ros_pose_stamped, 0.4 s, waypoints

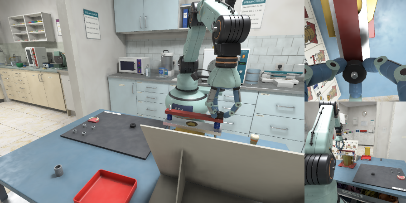R 554 229 1060, 1 1 -100, -80 60 0, 25, tips 0 -21 146, 17 10 146, -17 10 145. Base. Camera 1071 222 1262, -86 -39 -32, -41 91 0
pose: {position: {x: 0.5536, y: 0.2290, z: 1.0604}, orientation: {x: -0.450, y: 0.893, z: 0.003, w: 0.004}}
gripper: {position: 0.0246}
thumb: {thumb_x: 0.0000, thumb_y: -0.0210, thumb_z: 0.1456}
index: {index_x: 0.0172, index_y: 0.0097, index_z: 0.1459}
middle: {middle_x: -0.0172, middle_y: 0.0105, middle_z: 0.1454}
base: {forward: 0.0000, left: 0.0000, turn_left: 0.000}

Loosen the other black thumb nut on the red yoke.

pose: {position: {x: 0.5550, y: 0.2285, z: 1.0604}, orientation: {x: -0.752, y: 0.659, z: 0.000, w: 0.004}}
gripper: {position: 0.0098}
thumb: {thumb_x: 0.0000, thumb_y: -0.0151, thumb_z: 0.1431}
index: {index_x: 0.0101, index_y: 0.0037, index_z: 0.1419}
middle: {middle_x: -0.0098, middle_y: 0.0049, middle_z: 0.1414}
base: {forward: -0.0002, left: 0.0000, turn_left: 0.000}
